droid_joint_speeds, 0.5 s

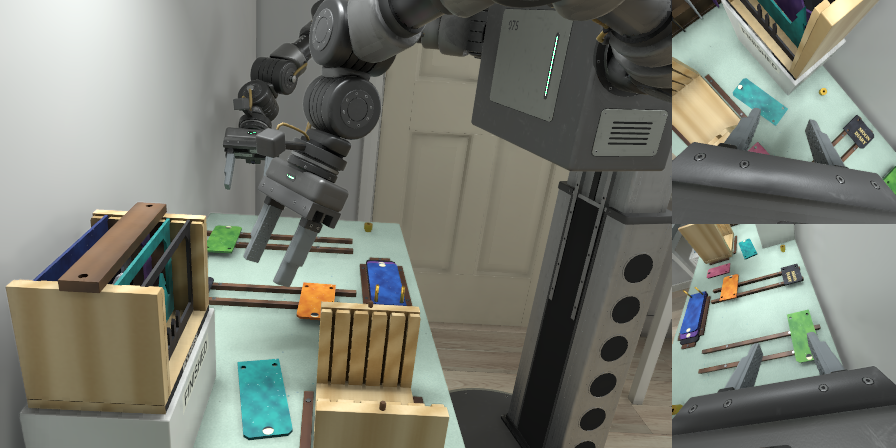R joints 92 41 -121 91 -14 22 -108, 603 -156 107, 17 75 -64, 98 -21 0, 63. L joints 110 29 -125 106 -65 -16 9, 601 287 149, 42 19 -89, 41 -91 0, 64. Torso joints 707. Camera 662 876 441, -22 -90 -37, -98 21 6

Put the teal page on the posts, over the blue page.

[0.00, 0.00, 0.00, 0.00, 0.00, 0.00, 0.00, 0.43, 0.02, 0.54, 0.03, -0.19, 0.58, 0.43, -2.09, 0.42, -0.002]
